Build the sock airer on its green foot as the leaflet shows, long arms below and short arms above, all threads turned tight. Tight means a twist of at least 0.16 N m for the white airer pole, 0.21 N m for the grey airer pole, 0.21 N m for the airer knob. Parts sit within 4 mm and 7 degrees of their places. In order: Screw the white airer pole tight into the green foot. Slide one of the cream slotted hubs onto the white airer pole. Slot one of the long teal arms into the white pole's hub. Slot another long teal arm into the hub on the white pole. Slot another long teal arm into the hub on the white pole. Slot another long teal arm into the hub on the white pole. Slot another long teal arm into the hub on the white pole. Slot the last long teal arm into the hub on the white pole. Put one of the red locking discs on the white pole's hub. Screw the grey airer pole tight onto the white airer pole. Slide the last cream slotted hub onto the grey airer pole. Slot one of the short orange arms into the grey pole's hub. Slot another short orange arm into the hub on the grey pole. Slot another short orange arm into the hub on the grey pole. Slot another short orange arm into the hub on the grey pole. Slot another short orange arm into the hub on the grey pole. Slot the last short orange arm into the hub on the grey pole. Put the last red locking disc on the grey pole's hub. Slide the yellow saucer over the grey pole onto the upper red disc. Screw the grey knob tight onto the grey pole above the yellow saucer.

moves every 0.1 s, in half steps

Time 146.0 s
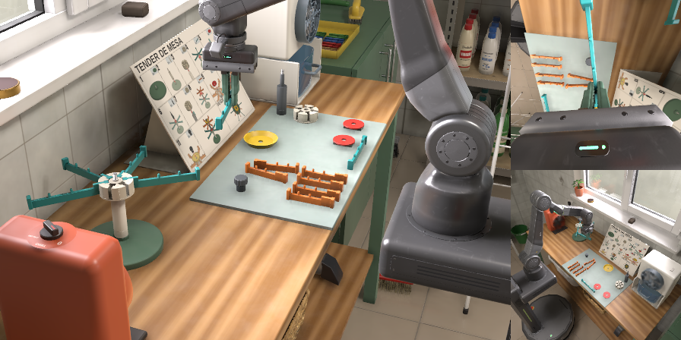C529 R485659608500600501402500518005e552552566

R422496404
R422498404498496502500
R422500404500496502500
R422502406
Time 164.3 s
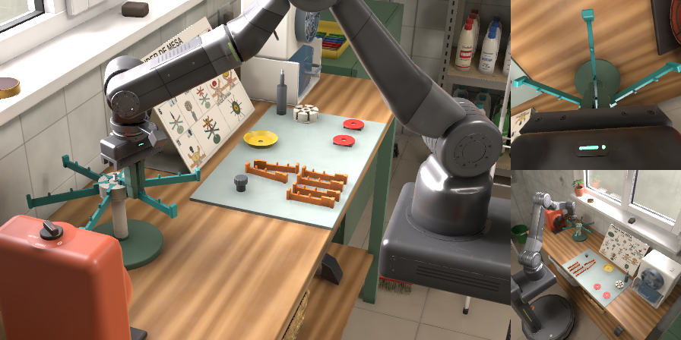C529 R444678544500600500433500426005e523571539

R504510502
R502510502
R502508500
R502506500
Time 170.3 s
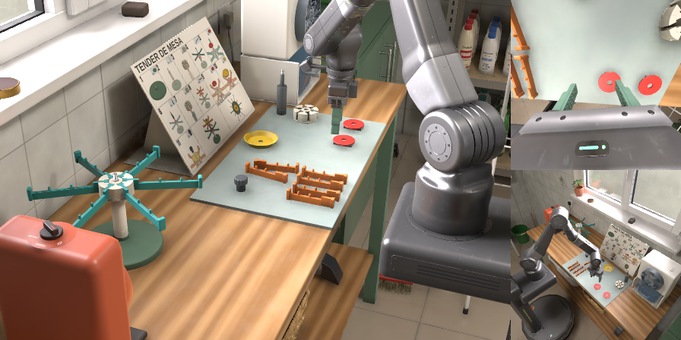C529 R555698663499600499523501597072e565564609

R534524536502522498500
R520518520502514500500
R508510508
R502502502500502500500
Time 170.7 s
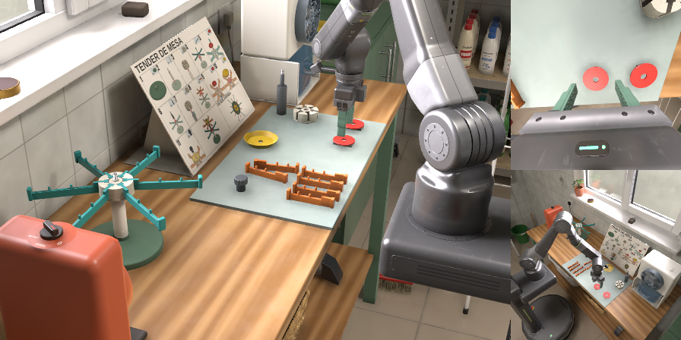C529 R560703668500600500535500594072e566568615

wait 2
R502498498
hold
R500498496
R500498494
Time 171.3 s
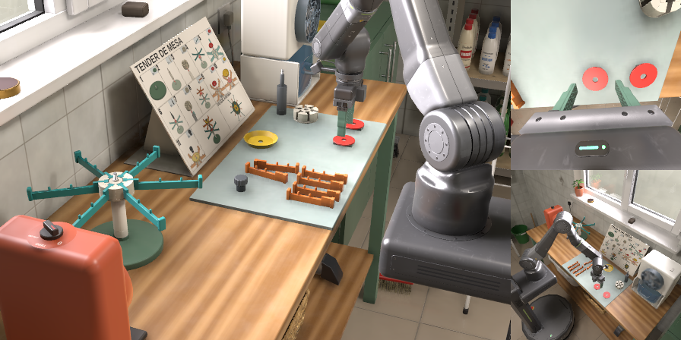C529 R560703668500600499535501594072e566568615

hold
hold
hold
R500508498
R500518496
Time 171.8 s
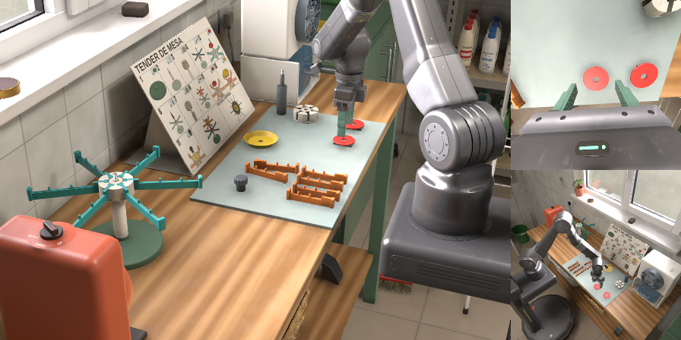C529 R560703668500600500535500594072e566569615

R500526496
R500530498
R500526498
R500518498
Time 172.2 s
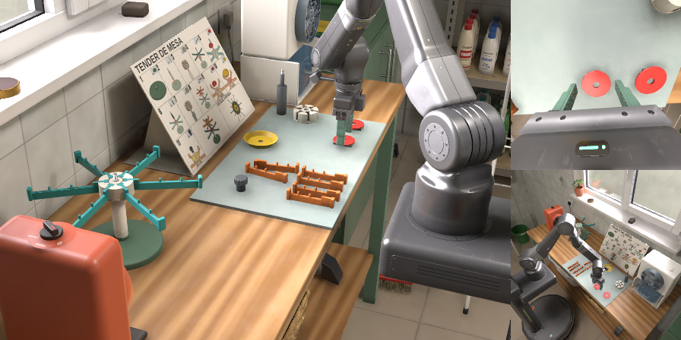C529 R560709668500600499535501594072e564572619

R500510498
hold
R502500498
R502500498502500500460
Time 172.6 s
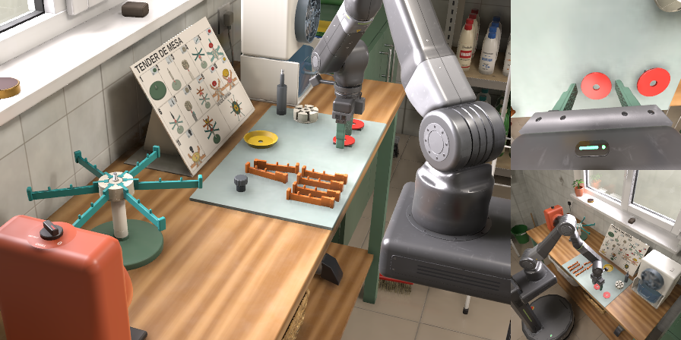C529 R559711668500600500535500594072e564573619

R502500498502500500460
R500498496500500500460
hold
R500498498
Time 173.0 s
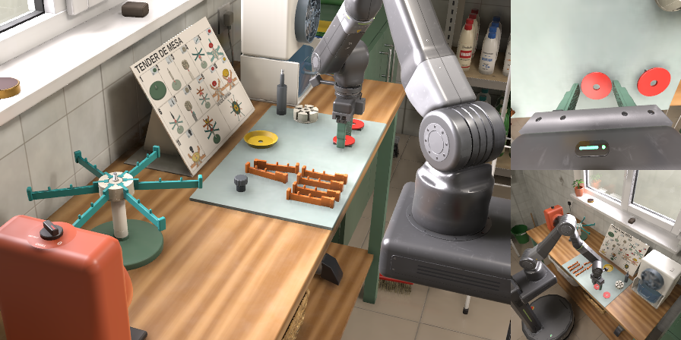C529 R559711668500600500535500594058e564573619

R500498498500498500460
R502498498500500500490
R502498498500500500490
R500498498500500500490
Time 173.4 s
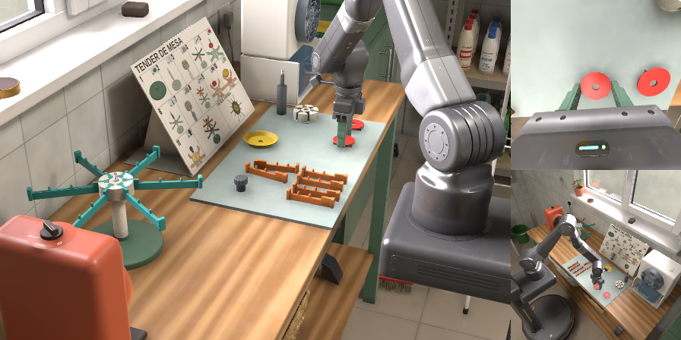C529 R559711668500600500534500594057e564573619

R500498498
hold
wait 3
R500486498
R500472498
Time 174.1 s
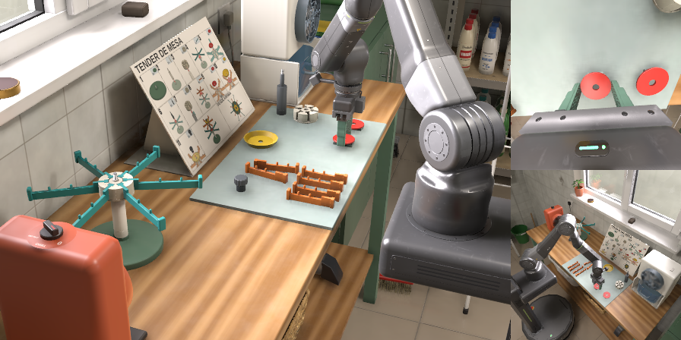C529 R559709668500600500534500594057e564573619

R498458496
R494452490500498500500
R480454478500492500500
R464460464500488500500
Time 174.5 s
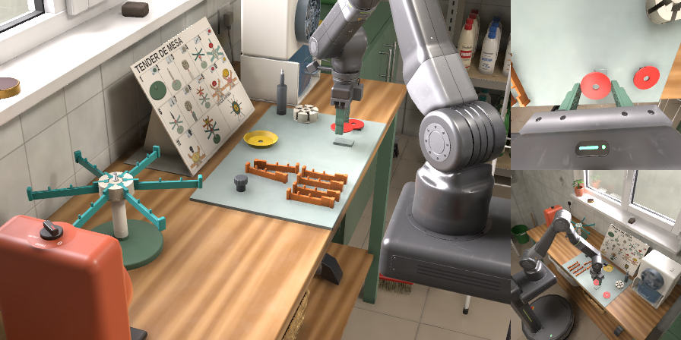C529 R556700665500600500531500595057e565567612

R444464448500482500500
R428466434500478500500
R416468420500472500500
R408470414500468500500
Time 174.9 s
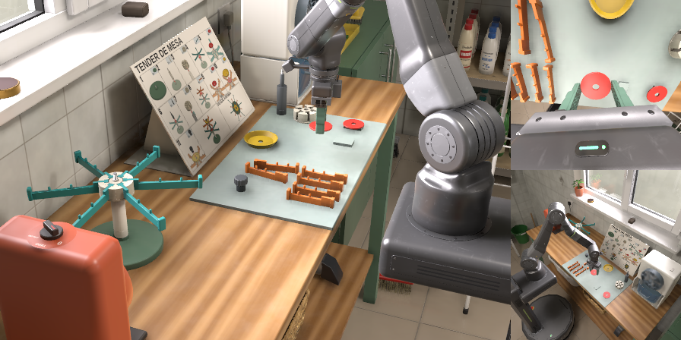C529 R540693650501600501513499599057e560560600

R404470412498468500500
R404468412498468502500
R406468412500468502500
R406468412500468502500
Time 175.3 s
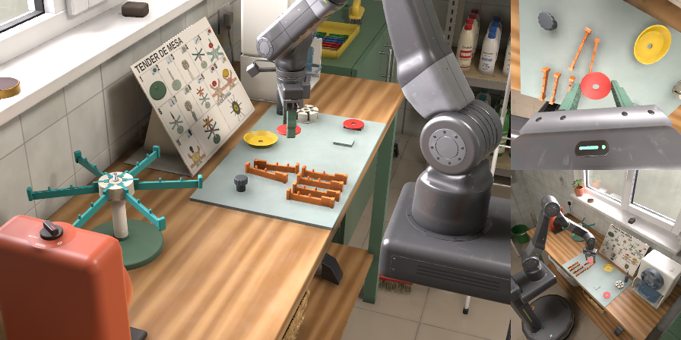C529 R519686631500600501488499599057e554556585

R404470412498468500500
R404470414498468500500
R404470414498470502500
R404468414500470502500
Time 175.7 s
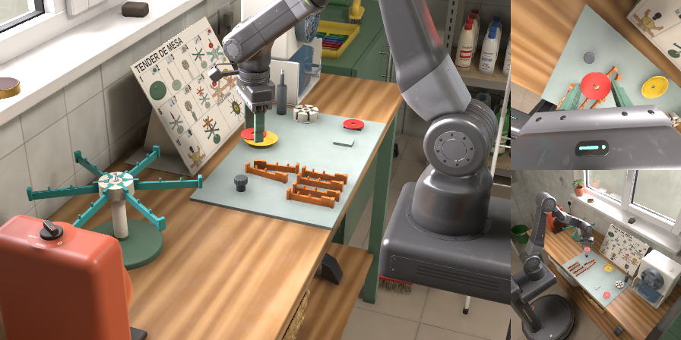C529 R498680612500600500466500594057e548555573

R404468412500472502500
R404468412498474500500
R406470414498474500500
R404470414498476502500
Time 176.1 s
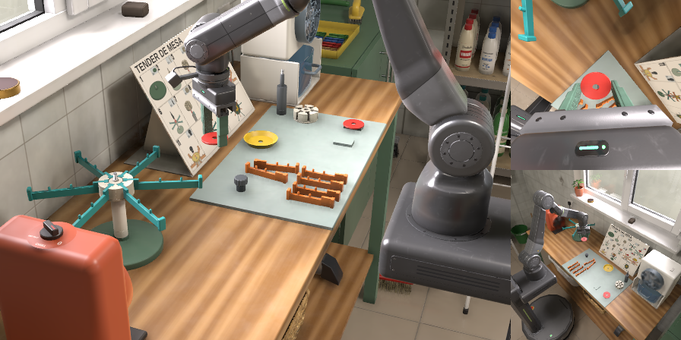C529 R477673593501600500447500585057e542556563

R406470414500478502500
R406474414500478500500
R406480414498480500500
R406484416498482502500
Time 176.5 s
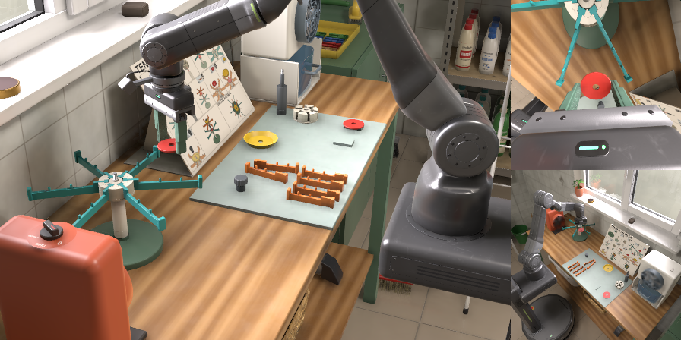C529 R455668574501600500435500576057e533561554

R408488418500482502500
R412494420500484502500
R424500430498488502500
R440502446498490500500
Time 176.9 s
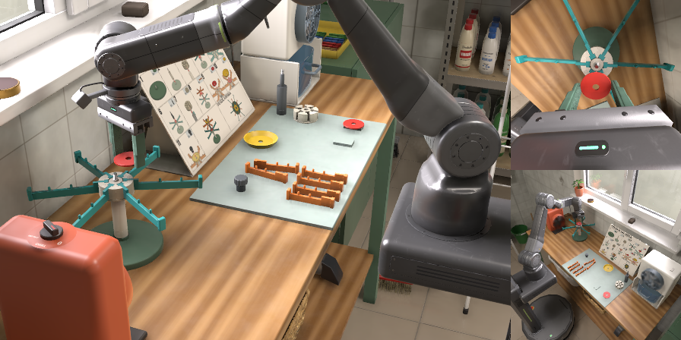C529 R437667558500600500427500568057e522570546

R462502464500492500500
R478504478
R492502492
hold
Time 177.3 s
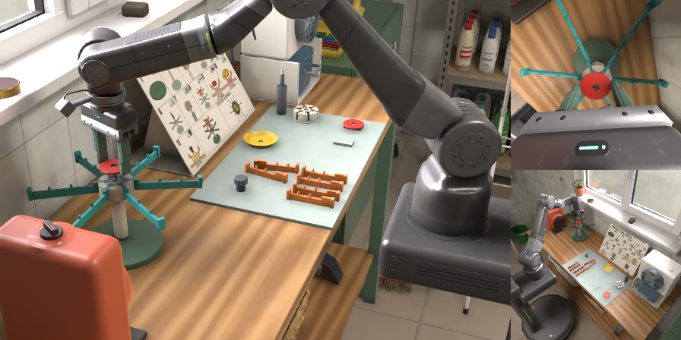C529 R432668554501600500425500566057e518575543

hold
hold
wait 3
R504498504
hold
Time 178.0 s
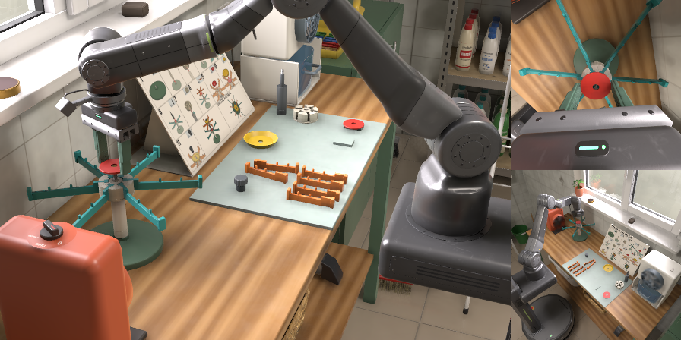C529 R432668554500600500425500566057e518575543

hold
hold
R502500502
R502504502
R502508502
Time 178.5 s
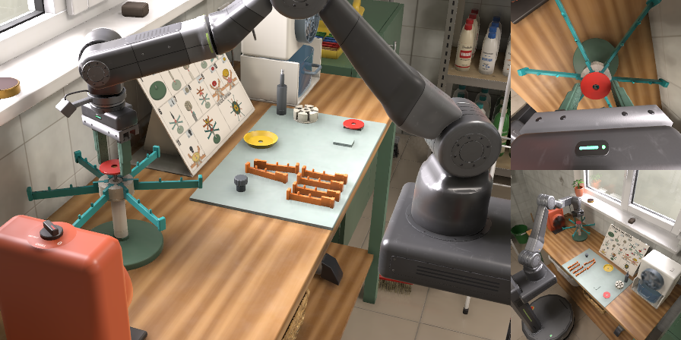C529 R432669554500600500425500566057e518575543

R504510500
R504508500
R502508502
R502508502
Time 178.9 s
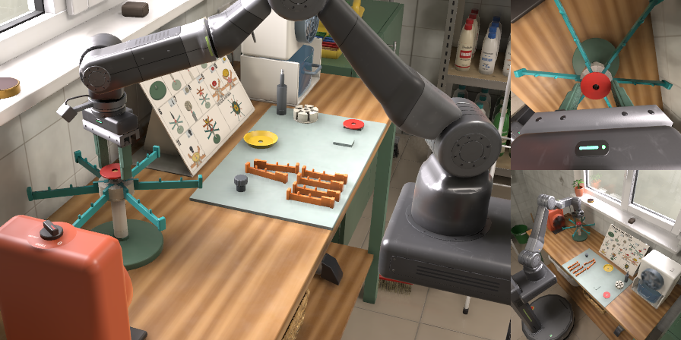C529 R432672554500600500425500566057e517576543

R502508502
R502508500
R502508500
R504508500
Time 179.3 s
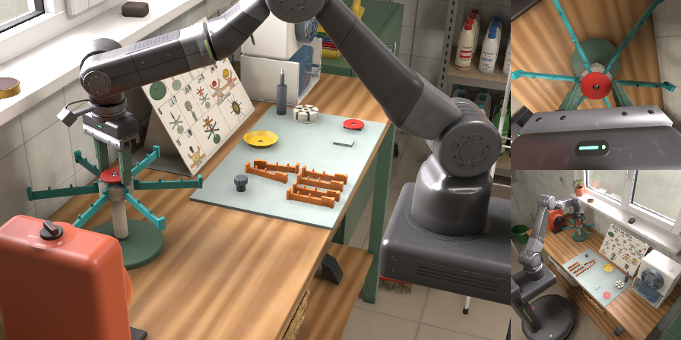C529 R432674554500600500425500566057e516577543

R504508502
R502508502
R502508502
R502506500
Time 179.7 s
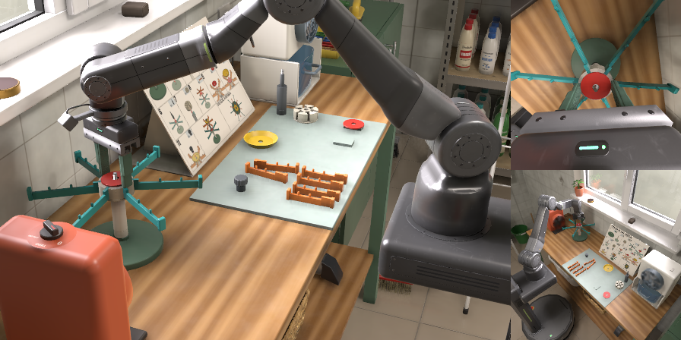C529 R432676554500600500425500566057e516577543

hold
R502502500500500502500
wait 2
R502500502
R504498502500500500513
hold
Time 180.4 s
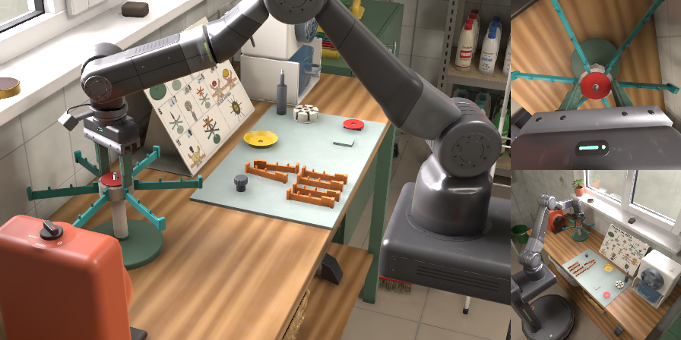C529 R432676554500600500425500566057e516577543

hold
hold
R502498500
hold
hold
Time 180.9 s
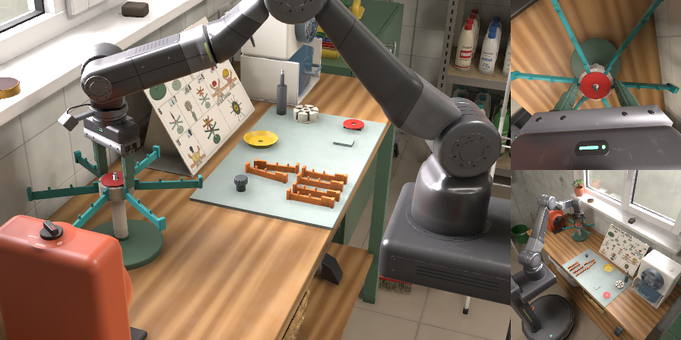C529 R432676554500600500425500566070e516577543

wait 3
R502492502
R504484502
R506476506
R510472514
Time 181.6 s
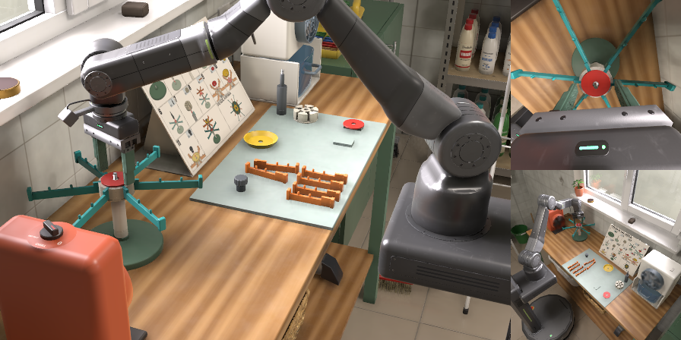C529 R433673555500600500425500566070e517576544

R518478532500502500500
R530484550500504500500
R542492574500506500500
R552496592500506500472
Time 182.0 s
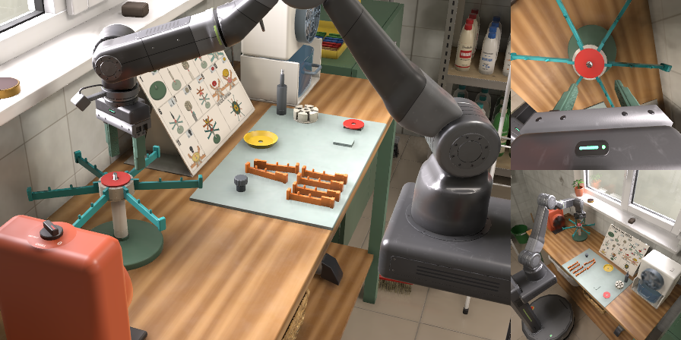C529 R438670565500600500427500568070e521571549

R558498604500508500500
R562498610500510500500
R564498612500510500500
R564498612500510500500
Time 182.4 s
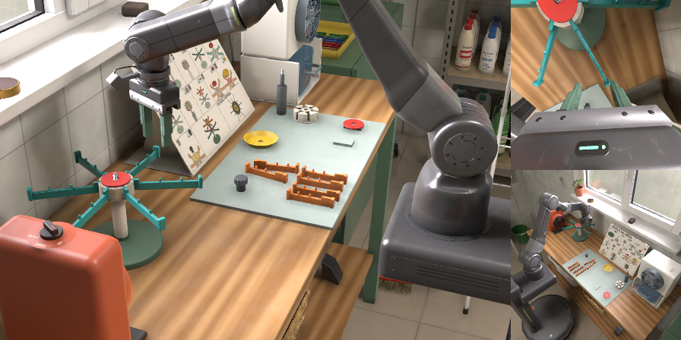C529 R451670589500600500431500573043e528566560

R564500610500512500500
R562500610502512500500
R562500610502512500500
R562502610500512498500
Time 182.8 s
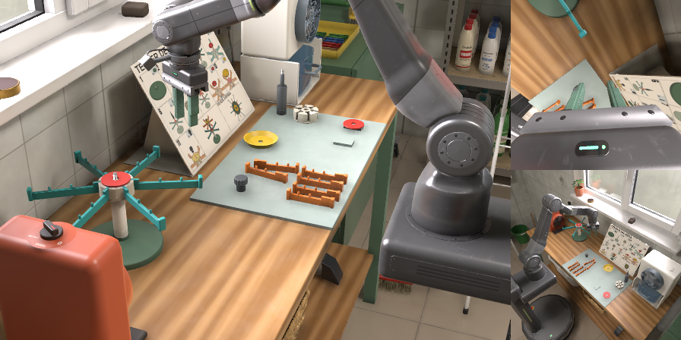C529 R464670613499600500438500579042e533564572

R562502612500512500500
R562504612502512500500
R564504610502512500500
R562504608500514500500
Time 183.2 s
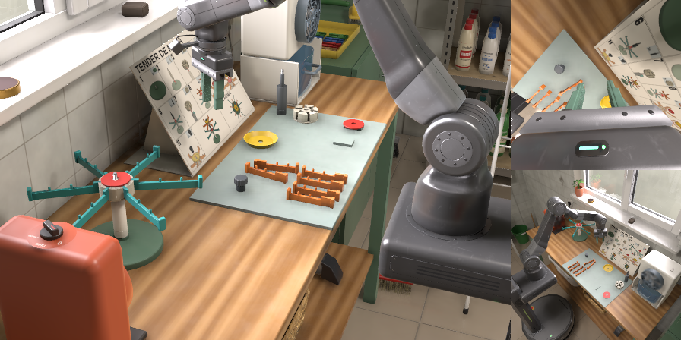C529 R478671638499600500446500584042e537565584

R562504610500514498500
R562504610502512498500
R562504610502510500500
R562502608502510500500
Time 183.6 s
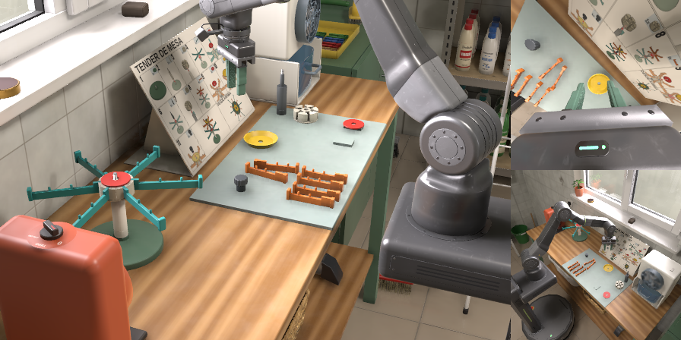C529 R491672662500600499454500589042e541570597

R562504608502510500500
R560504608500510500500
R560504610500510500500
R562504610502508500500
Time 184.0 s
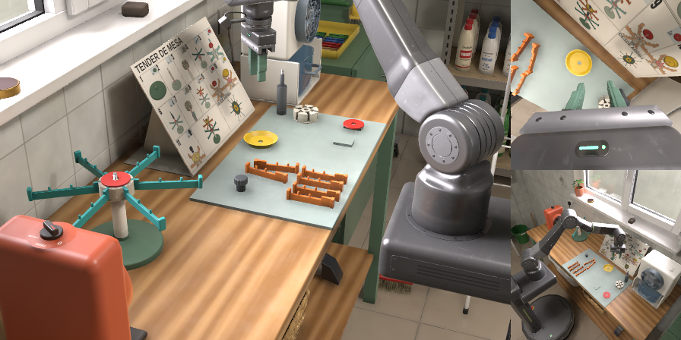C529 R504673687500600499461501592042e545578612

R560504606502506500500
R558504598502506500500
R550504584502506500500
R538506566
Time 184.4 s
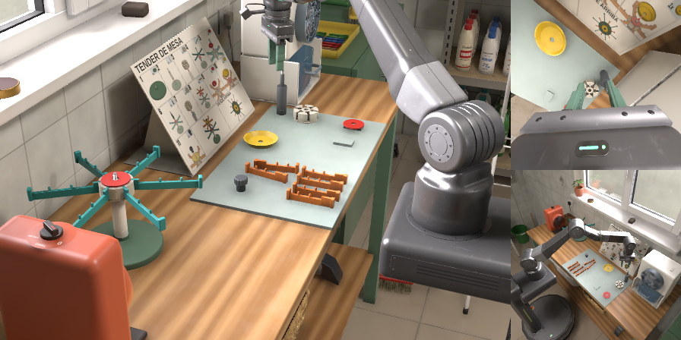C529 R517675709500600500465500594042e549589626

R526506544500502500500
R516506524
R508502510
hold
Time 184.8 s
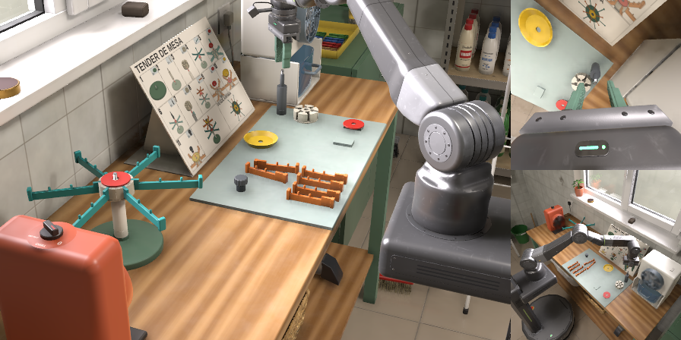C529 R520676716500600499466501594042e550595631

hold
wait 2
R500498496
R498498494
hold
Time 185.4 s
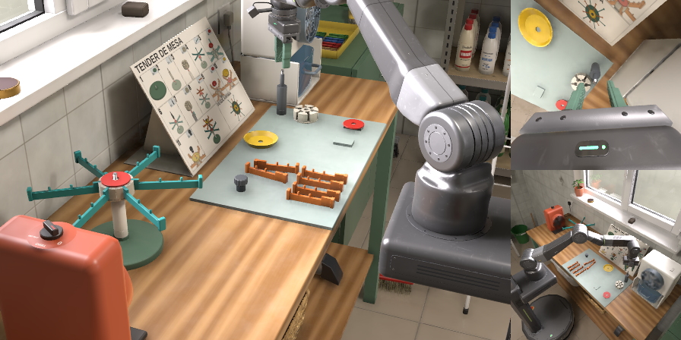C529 R520676716500600499466500594042e550595631

hold
R502498496
hold
hold
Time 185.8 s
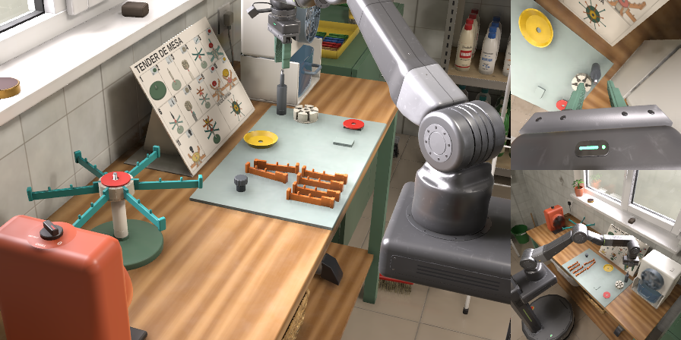C529 R520676715500600499466500594042e550595630

R502508496
R504520496502502500500
R504536498
R502548498
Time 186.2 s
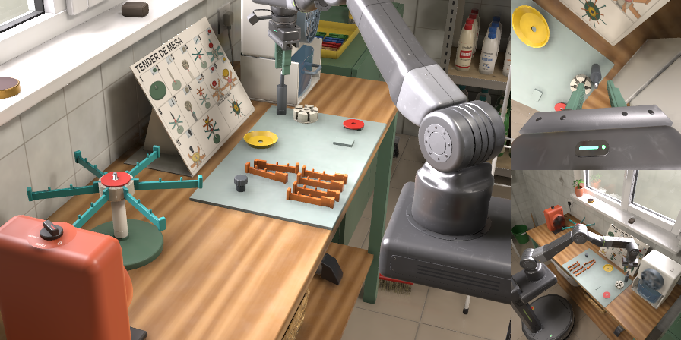C529 R520682715500600500467500594042e550596631

R502556496
R502556496500500500500
R502550498
R502542498
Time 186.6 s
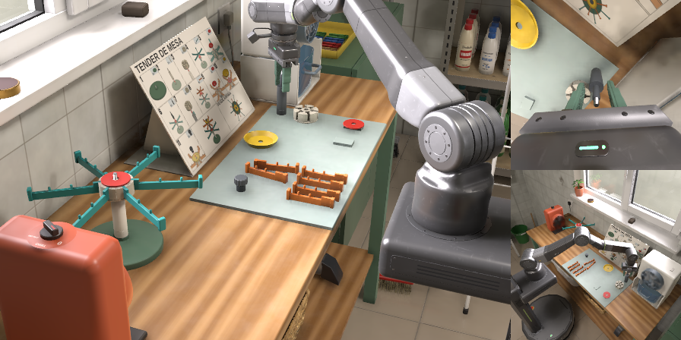C529 R520695715500600500467500594042e549601633

R500528498
R500516496
R500506496
R502500498
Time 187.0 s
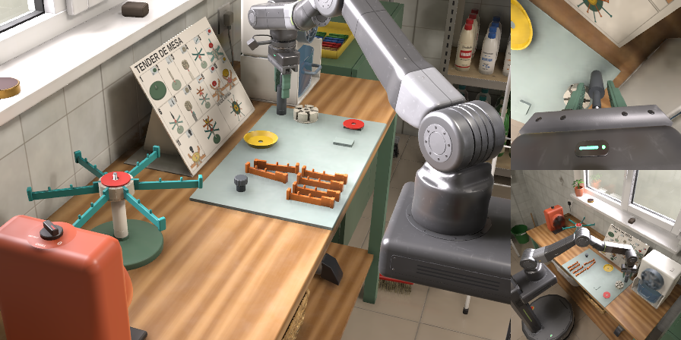C529 R520698715500600500467500594042e548603634

hold
R502496498500500500460
R500496498500500500460
R500498498500500500460
hold
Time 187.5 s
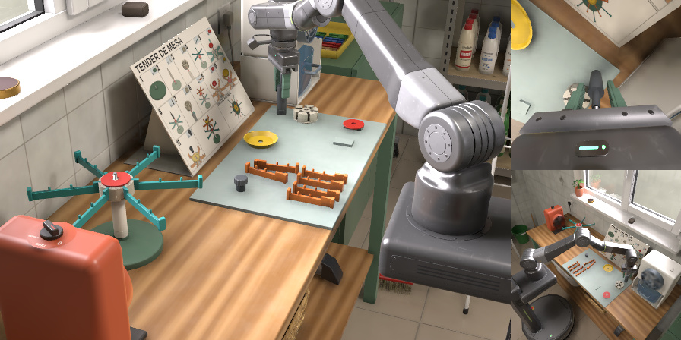C529 R520698715500600500467500594039e548603634

R502498496500500500461
hold
hold
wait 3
R500486498
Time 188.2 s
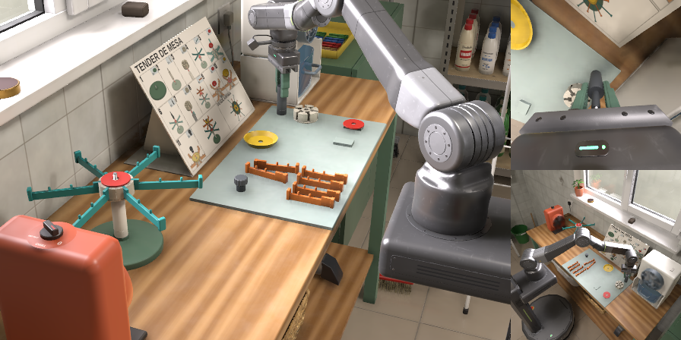C529 R520698715500600500467500594027e548603634

R500472496
R496454490502496500500
R492442478500492500500
R480438460500484500500
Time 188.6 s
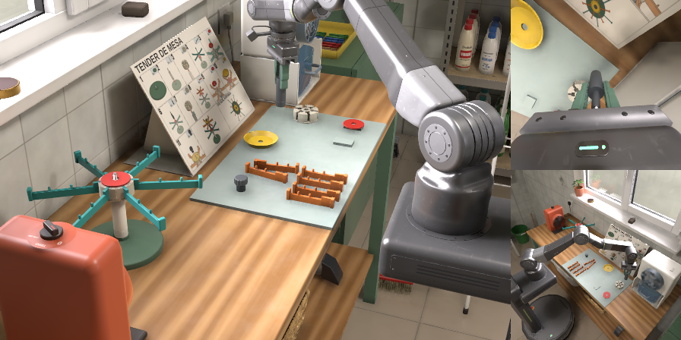C529 R519690713500600500464500593027e548598631

R470446440500476500500
R456456418500466500500
R450462402500458500500
R444466392500454500500
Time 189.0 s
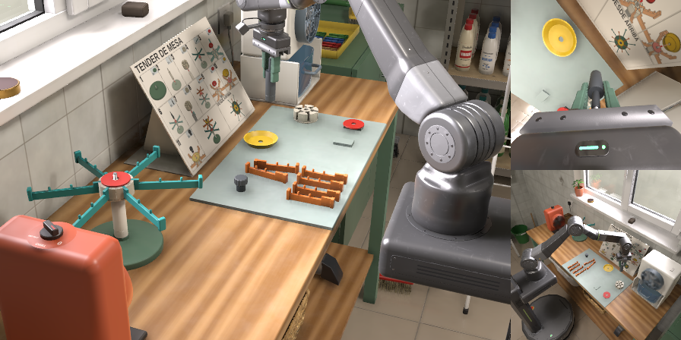C529 R510680697500600500442500582027e546584619

R442466390500452500500
R442468388498450500500
R442468388498448500500
R442468388500448500500
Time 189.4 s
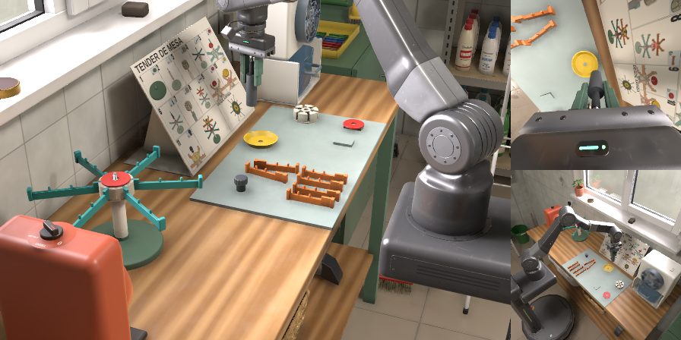C529 R497673673500600500416500554027e543572604

R440466388500450500500
R442466388500448500500
R442468390500448500500
R442468390498448500500
